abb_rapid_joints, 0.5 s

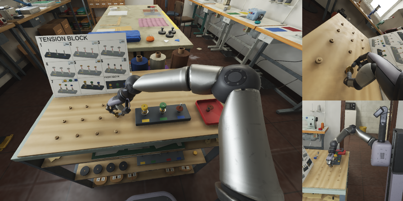R joints 122 17 55 94 -41 -32 -18, 474 110 25, -10 4 -99, 37 93 0, 10, tips 14 23 91, 15 53 92, 5 37 53, -8 36 47. Torso joints 618. Base. Head -7 47. Camera 130 -10 471, 68 -8 -73, -12 -99 0
MoveAbsJ [121.7,17.1,55.1,94.0,-40.7,-31.6,-17.8], vmax, fine, tool0;
g_MoveTo 10.2;
Set_thumb [14.5,22.6,91.2];
Set_index [14.7,53.4,91.7];
Set_middle [5.1,37.5,52.8];
Set_ring [-8.2,36.0,47.2];
Set_torso [618.3];
Set_base [0.0,0.0,0.0];
Set_head [-6.8,46.9];

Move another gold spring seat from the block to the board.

MoveAbsJ [120.6,17.4,55.8,94.2,-42.7,-31.6,-16.6], vmax, fine, tool0;
g_MoveTo 0.0;
Set_thumb [14.4,29.1,88.4];
Set_index [15.7,47.0,89.0];
Set_ring [-8.2,36.0,47.1];
Set_base [0.2,-0.1,0.0];
